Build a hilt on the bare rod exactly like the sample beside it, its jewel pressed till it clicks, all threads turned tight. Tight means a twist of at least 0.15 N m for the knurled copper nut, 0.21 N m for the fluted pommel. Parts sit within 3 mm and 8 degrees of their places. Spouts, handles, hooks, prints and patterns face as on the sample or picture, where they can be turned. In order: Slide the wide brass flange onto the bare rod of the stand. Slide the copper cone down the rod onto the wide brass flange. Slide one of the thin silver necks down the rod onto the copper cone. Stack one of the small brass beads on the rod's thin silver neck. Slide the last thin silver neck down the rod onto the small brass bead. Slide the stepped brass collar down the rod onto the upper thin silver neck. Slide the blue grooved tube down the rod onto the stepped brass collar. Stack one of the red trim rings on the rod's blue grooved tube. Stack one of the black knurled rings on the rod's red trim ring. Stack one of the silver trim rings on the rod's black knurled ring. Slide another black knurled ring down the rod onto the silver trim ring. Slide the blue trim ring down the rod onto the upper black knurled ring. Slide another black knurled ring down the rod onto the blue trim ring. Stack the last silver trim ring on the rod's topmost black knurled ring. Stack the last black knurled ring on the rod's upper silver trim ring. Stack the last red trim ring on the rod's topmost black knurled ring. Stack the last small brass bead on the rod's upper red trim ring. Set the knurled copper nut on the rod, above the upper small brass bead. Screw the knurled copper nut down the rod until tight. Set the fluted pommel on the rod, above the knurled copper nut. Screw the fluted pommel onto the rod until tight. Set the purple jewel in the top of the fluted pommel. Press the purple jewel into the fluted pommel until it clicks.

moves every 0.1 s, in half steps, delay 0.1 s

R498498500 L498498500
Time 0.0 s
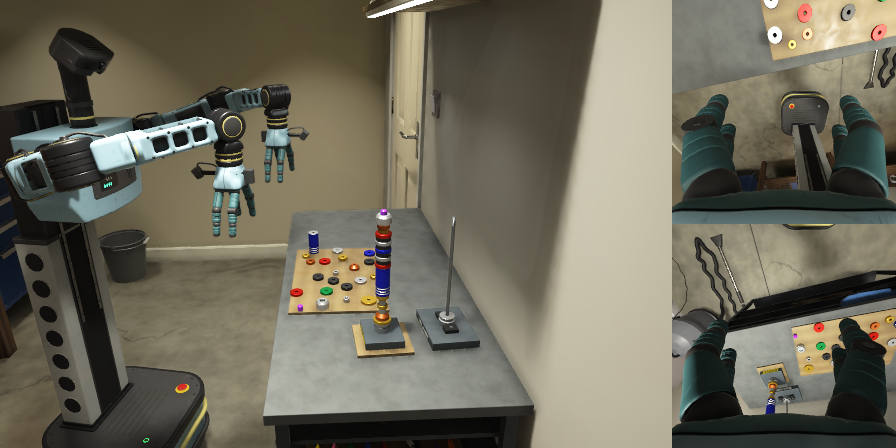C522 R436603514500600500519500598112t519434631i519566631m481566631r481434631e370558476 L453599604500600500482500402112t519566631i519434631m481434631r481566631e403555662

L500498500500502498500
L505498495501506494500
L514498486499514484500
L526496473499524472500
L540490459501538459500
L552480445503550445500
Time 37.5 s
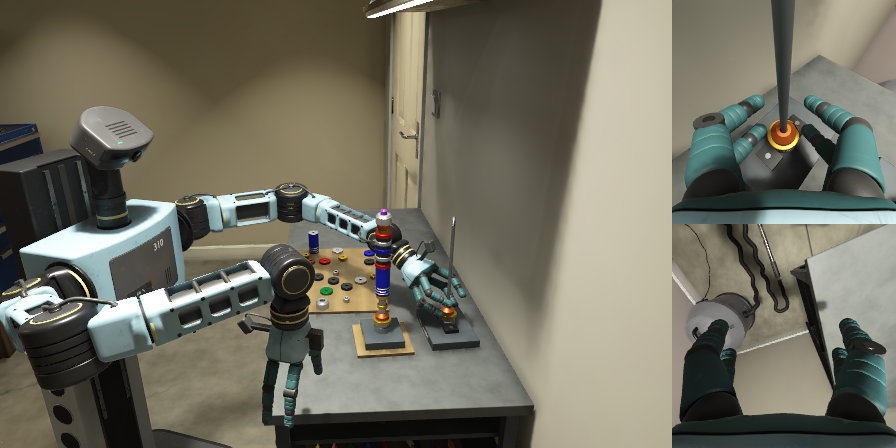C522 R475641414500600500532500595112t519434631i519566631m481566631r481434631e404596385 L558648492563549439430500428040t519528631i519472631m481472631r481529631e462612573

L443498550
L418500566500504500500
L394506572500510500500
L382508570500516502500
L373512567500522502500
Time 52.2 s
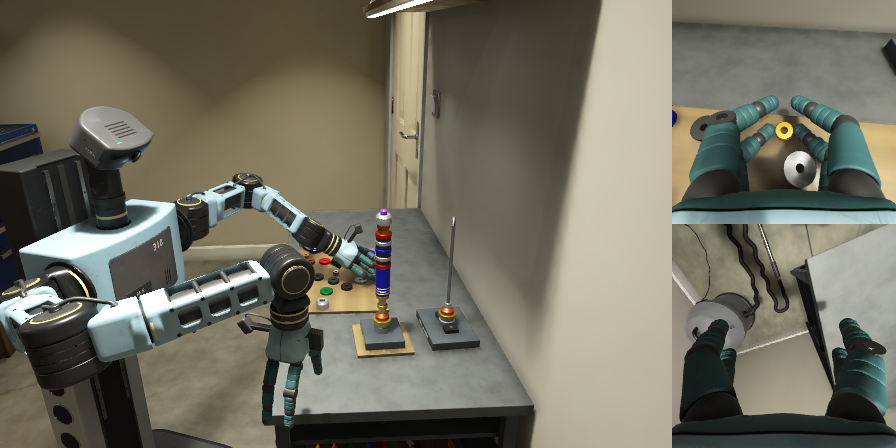C522 R474641414500600500532500595112t519434631i519566631m481566631r481434631e404596385 L521659559583556507509500400011t519515630i519487629m481482631r481519631e425614611

L500466498
L509434482500506500500
L520408462500510500500
L533394442500516500500
L541390430500520500500
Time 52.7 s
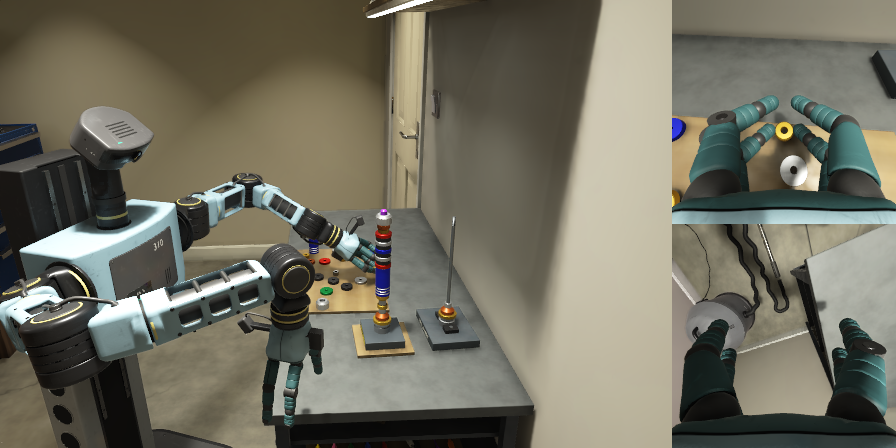C522 R475641414500600500532500595112t519434631i519566631m481566631r481434631e404596385 L523650556582556505507500400011t519515630i519487629m481482631r481518631e426614610

Re502500502 L544390422500522498500e563476463
L544390420500522498500
L545388418500522498500
L546390420500522498500
L545390418500524498500
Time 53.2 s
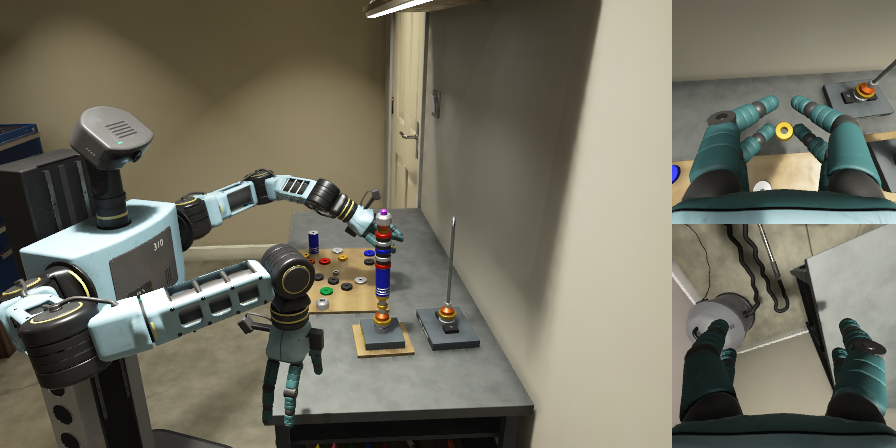C522 R475641414500600500532500595112t519434631i519566631m481566631r481434631e404596385 L533628541582557493492500400011t519515630i519487629m481482631r481518631e439609603

L545390418500524498500
L544390420500522498500
L544390420500522498500
L546392420500522498500e549448415
L547394417500522498500
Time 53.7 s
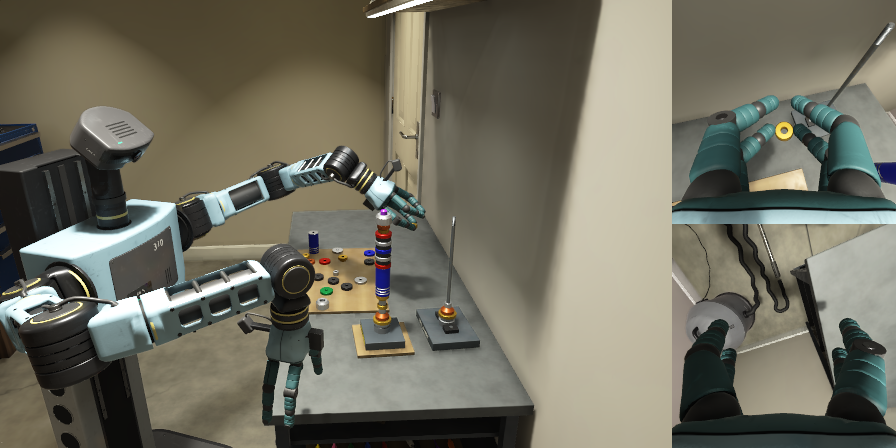C522 R475641414500600500532500595112t519434631i519566631m481566631r481434631e404596385 L543605523580557480476500403011t519515630i519487629m481482631r481518631e452601589

L552404410500524498500
L555420402499524496500
L560448395499524496500
L560472395499520496500
L552492410500516498500
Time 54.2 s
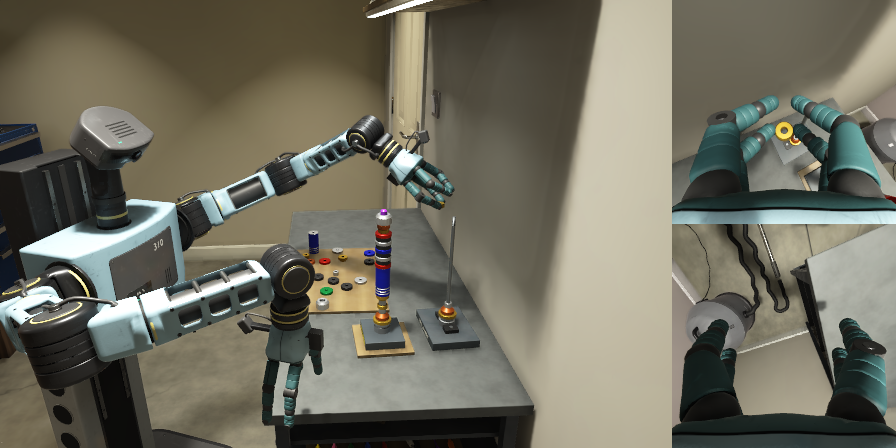C522 R475641414500600500532500595112t519434631i519566631m481566631r481434631e404595385 L554587504575557466459499409011t519515630i519487629m481482631r481518631e461591566

L538500435500512498500
L521502464
hold
L502500498
hold
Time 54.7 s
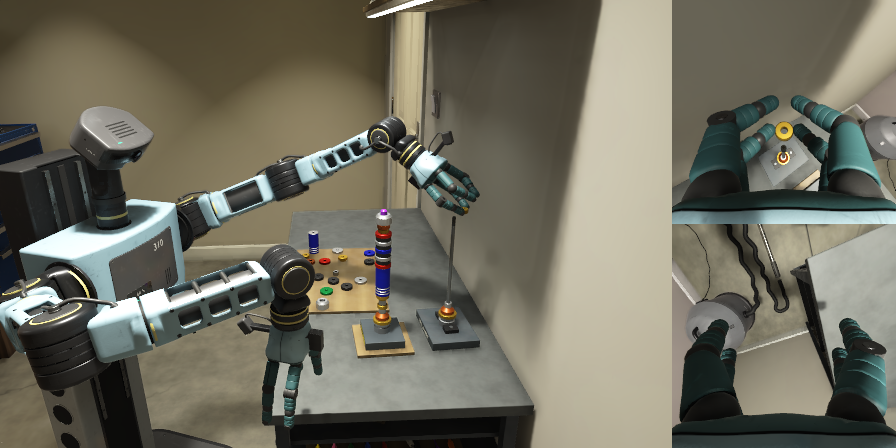C522 R475641413500600500532500595112t519434631i519566631m481566631r481434631e404595385 L562586490572557460451500413011t519515630i519487629m481482631r481518631e463589548

hold
hold
hold
hold
L489500506
L482502511500498498500
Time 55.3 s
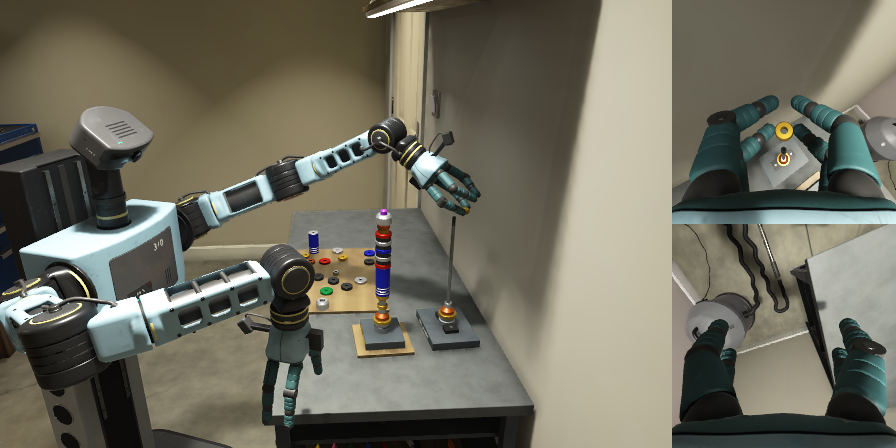C522 R475641413500600500532500595112t519434631i519566631m481566631r481434631e404595385 L562586490572556460451500413011t519515630i519487629m481482631r481518631e463589547

L476506514
L476508514
L480510511
L487512506
L492514503
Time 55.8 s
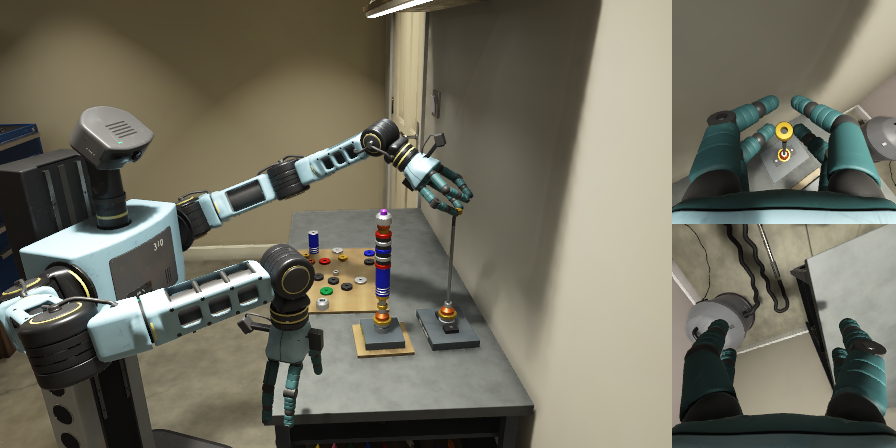C522 R475641414500600500532500595112t519434631i519566631m481566631r481434631e404595385 L559587492573555460452500412011t519515630i519487629m481482631r481518631e463590555

L496516501
L496522501
L496530501
L496544501
L498558500
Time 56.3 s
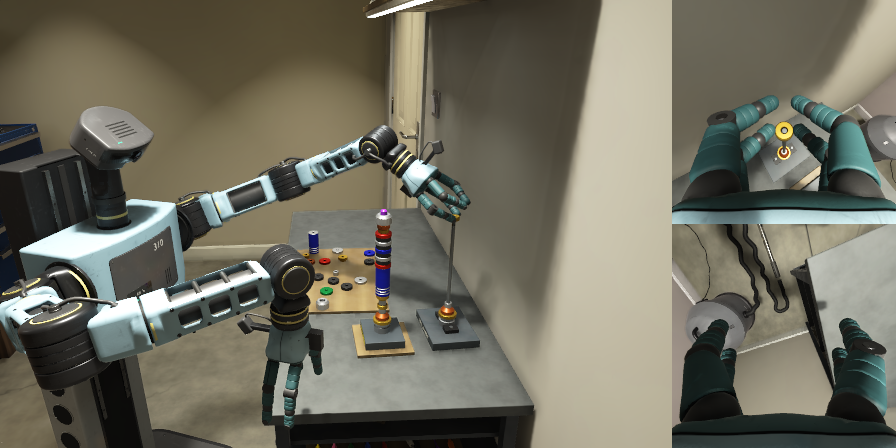C522 R475641414500600500532500595112t519434631i519566631m481566631r481434631e404595385 L558592493573555460452500412011t519515630i519487629m481482631r481518631e463593558

L498576502
L498590500
L498598500
L498602500
L498604500
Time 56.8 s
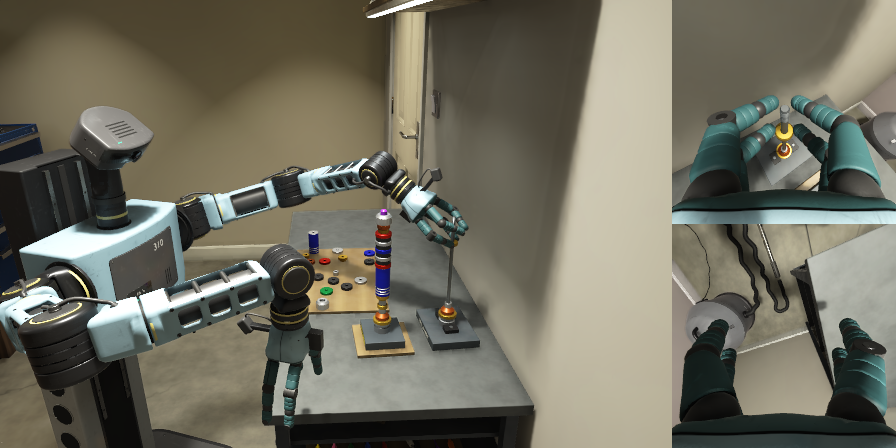C522 R475641414500600500532500595112t519434631i519566631m481566631r481434631e404595385 L558608493573555460452500412011t519515630i519487629m481483631r481518631e464600564

L498604500
L498602500
L496600501
L496590501
L498576500
